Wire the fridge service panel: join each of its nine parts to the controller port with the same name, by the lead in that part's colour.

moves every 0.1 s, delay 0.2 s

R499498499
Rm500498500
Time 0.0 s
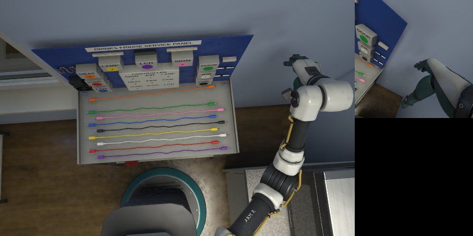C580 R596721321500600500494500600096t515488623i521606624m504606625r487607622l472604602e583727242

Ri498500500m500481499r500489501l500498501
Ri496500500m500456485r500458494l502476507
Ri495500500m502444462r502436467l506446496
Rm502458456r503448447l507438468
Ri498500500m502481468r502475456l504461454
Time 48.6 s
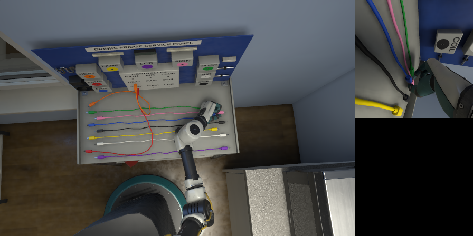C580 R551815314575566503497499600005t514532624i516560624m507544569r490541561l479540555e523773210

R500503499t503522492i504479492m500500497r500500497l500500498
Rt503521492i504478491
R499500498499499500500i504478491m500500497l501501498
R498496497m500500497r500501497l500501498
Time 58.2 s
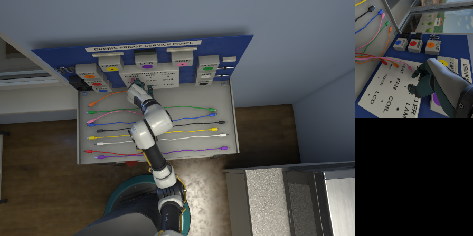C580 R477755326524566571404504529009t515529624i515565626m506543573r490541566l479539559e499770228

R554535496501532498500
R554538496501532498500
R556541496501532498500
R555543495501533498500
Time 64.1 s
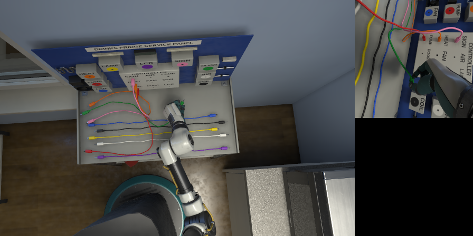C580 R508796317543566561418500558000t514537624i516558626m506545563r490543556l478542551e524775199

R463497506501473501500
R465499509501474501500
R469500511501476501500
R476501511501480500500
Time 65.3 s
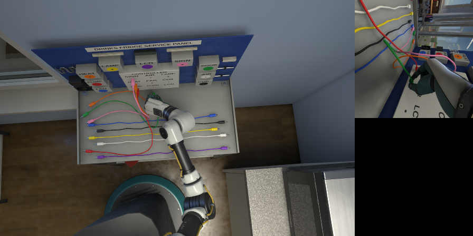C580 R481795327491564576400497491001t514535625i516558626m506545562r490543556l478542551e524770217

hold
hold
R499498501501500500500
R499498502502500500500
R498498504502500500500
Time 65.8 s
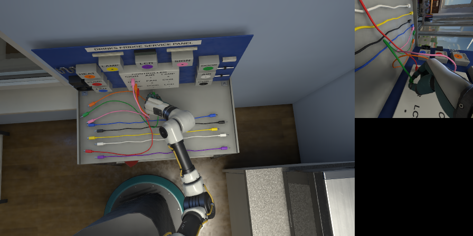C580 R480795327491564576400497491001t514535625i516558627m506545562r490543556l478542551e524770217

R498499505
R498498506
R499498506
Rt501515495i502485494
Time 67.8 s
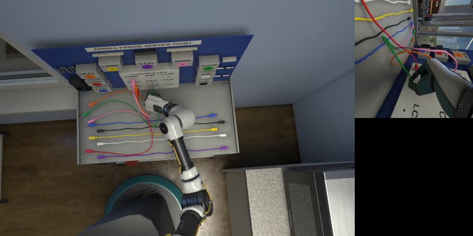C580 R480795330491563577401497490000t516536624i516557626m506545563r490543556l478542551e522770221

R501497513
R501497514
R500498509
hold
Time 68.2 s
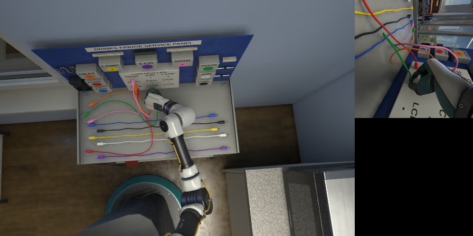C580 R481794332491563577400497490000t515536624i516557626m506545563r490543556l478542551e522769222

R500498504
R500499504t504536481i508462478
hold
R500499503
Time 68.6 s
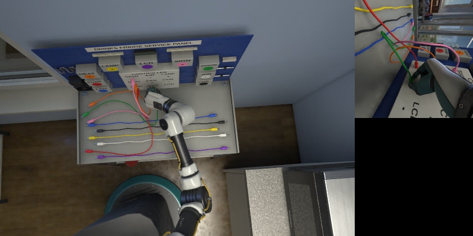C580 R480795333491563577400497491000t516537624i516557626m506545563r490543556l478542551e521769223

R500498502
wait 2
R500499503
R499499504
R499500506
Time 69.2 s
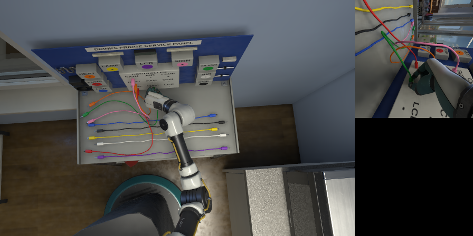C580 R480795333491563577400497491000t516537624i516557626m506545563r490543556l478542551e521769223

R500500507
R500499508
R500499510
R500498510
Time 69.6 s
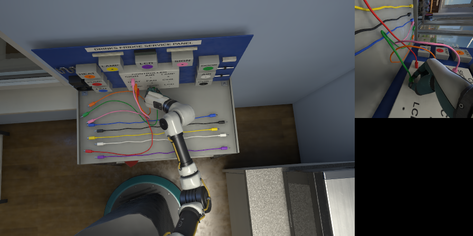C580 R480795334491563577400497491000t516537624i516557626m506545563r490543556l478542551e521769223

hold
R500497509
hold
R500497508
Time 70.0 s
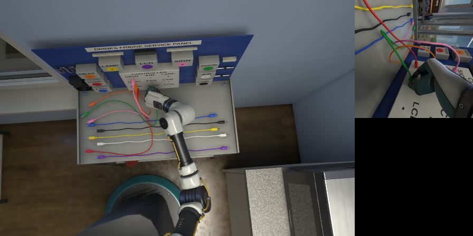C580 R480795334491563577400497490000t517537624i516558626m506545563r490543556l478542551e520769224

R500498507
R500499507
hold
hold
R498499504
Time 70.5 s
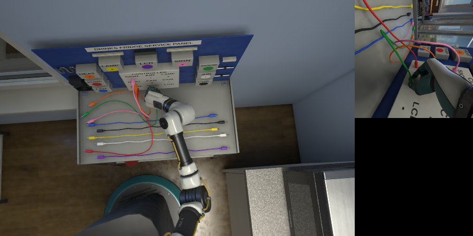C580 R480795334491563577400497490000t517537624i516558626m506545563r490543556l478542551e520769224

R497499500
R497500498
R497499496
R497499495
Rt504533483i507465480
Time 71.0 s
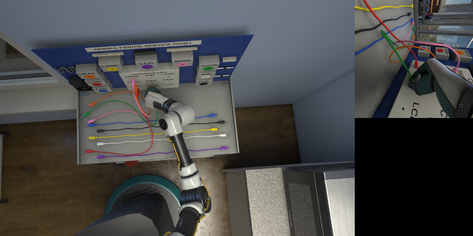C580 R480795334491563577400498491000t516537624i516558626m506545563r490543556l478542551e521769223

Rt505535482i508464479
Rt505537481i508463478
hold
Rt503520493i504480492
Rt501500500i501500500
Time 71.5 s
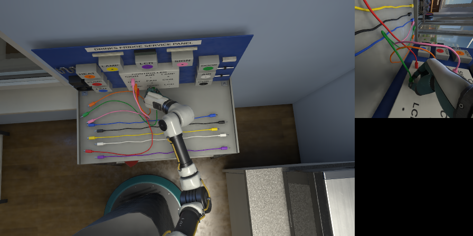C580 R480795333492562578400498491000t515536624i516557626m506545563r490543556l478542551e521770222

Rt500498500i499502500
Rt500496499i495504499
Rt501494499i497508499m500499503r500499502l500499501
Rt501494499i498507499m500500504r500497503l501498505
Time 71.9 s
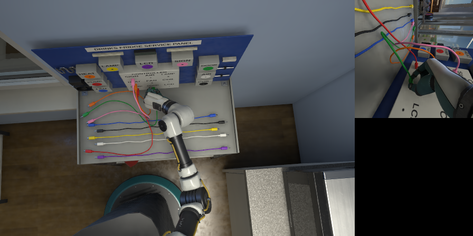C580 R480795333492562578400498491004t515533625i517559626m506545563r490543556l478542551e521770222

Rt500496500i499504500m500497506r500499505l500499503
Rt500500501m500499506r500499503l501498506
Ri500499500m500501504r500501505
Rm500501504r500499505
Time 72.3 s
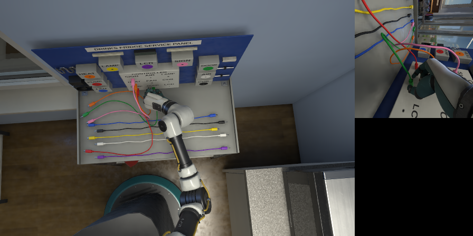C580 R480795332491563577400498491012t515527624i515566625m507543568r490541560l478540554e521770221

R500494497l500500502
R501487491m500500502r500500502
R504480486500503500500m500500502r500500501
R509478484500509500500r500500501
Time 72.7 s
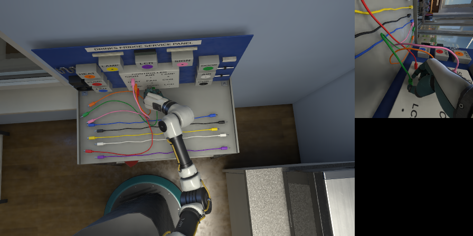C580 R480794332491563578400498491011t515529625i515565625m507544572r490540565l478539559e521770221

R519480484499517500500
R529485484498524500500
R538492484499528500500
R543499486499529499500
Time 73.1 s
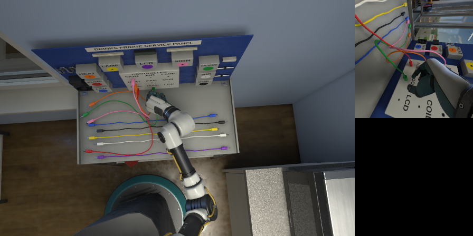C580 R486787326503564577400497507011t515529625i515565625m507544574r490540566l478539559e526770215

R545506487499530499500
R545510489499530498500
R546515489500530498500
R546518490500530498500
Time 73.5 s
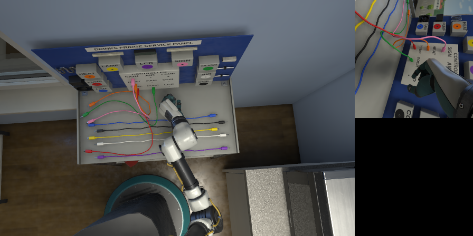C580 R502786321529565570408498540011t515529625i515565625m507544574r490540566l478539559e530771205

R545520490500530498500
R544522491500531497500
R541523491500531497500
R536524492500530498500
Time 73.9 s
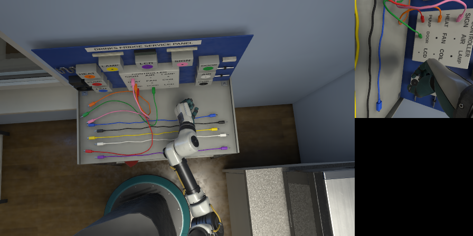C580 R524794316558564550435499576011t515529625i515565625m507544574r490540566l478539559e531772199

R530522494501527498500
R523520496501523498500
R516516497501518498500
R508511498500513499500
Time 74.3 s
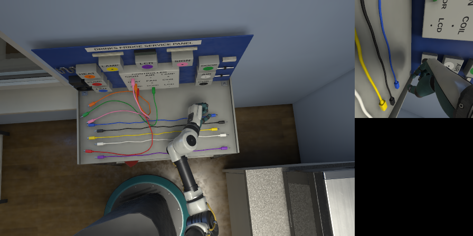C580 R537802312573563527465500594011t515529625i515565625m507544574r490540566l478539559e527774200

R503506498500508499500
R501502499500504499500
R501501499500502500500
R500500500
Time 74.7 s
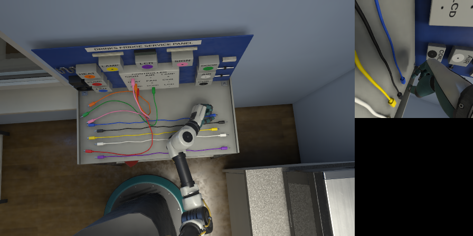C580 R542808311578562513484500599011t515529625i515565625m507544574r490540566l478539559e522775203

hold
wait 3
R498504498
R498510497
R498514498
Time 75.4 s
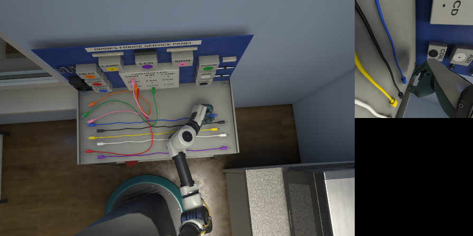C580 R542808311578562511486500599011t515529625i515565625m507544574r490540566l478539559e521775204

R499513499
R499510500
R500506500
hold
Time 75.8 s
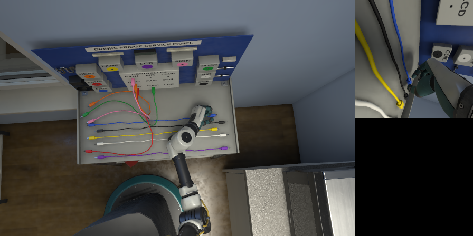C580 R542813310578562511486500599011t515529625i515565625m507544574r490540566l478539559e520775203

hold
R499501499t501506499i500495500
R499502499t501506500
Rt501506500
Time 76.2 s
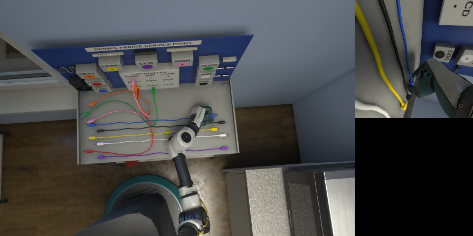C580 R542815310578562511486499599010t514529625i515565625m507544574r490540566l478539559e520776203

Rt501504500i501493500
R500498498499499500500t501505500i501493500
R499493498499498500500t501505500i501492499
R496487499499494500500t500501500
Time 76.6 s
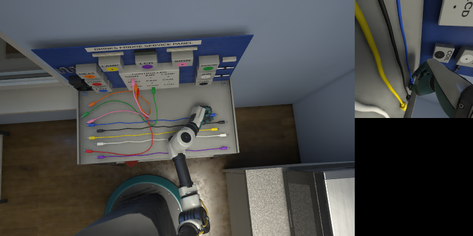C580 R542815311578561512486499599005t514534625i515563626m507544574r490540566l478539559e519776203

R491483501499489501500t501511496i502488496m500500499r500500499l501500499
R484479501499483501500t502517494i503483494m500500497r500500497l501500497
R478476501499479501500t501514495i502487496
R472474502499477501500m500500497r500500497
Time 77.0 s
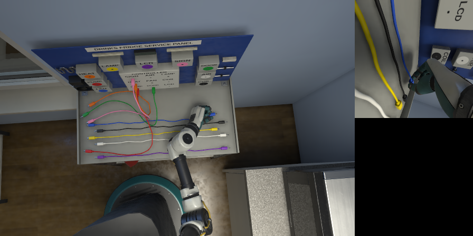C580 R540811311577562517478500598002t515535625i516558626m507544574r490540566l478539559e522775201

R468473503499476501500t501514495i502486495m500500497r500500497l501501498
R464473504499475501500t502516494i503482493m500500497l501501498
R462474505499474502500t503519493i504480492m500500497r500500497l500501498
R460474506499474502500t503522492i504478491m500500497r500500497l500500498
